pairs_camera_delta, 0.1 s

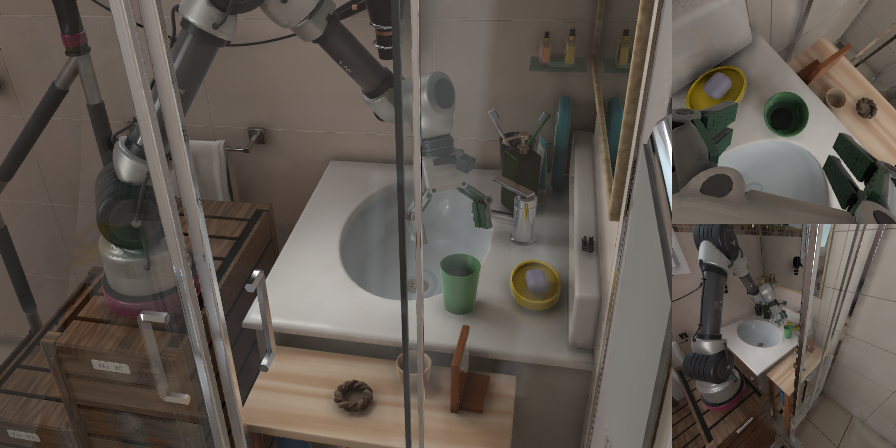R 206 19 1317, 19 97 12, -95 22 -22, 112. Camera 878, -7 -84 -54

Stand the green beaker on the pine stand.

position x=+3 y=+18 z=+2 rotation rx=+0.0 ry=-0.1 rz=+0.0
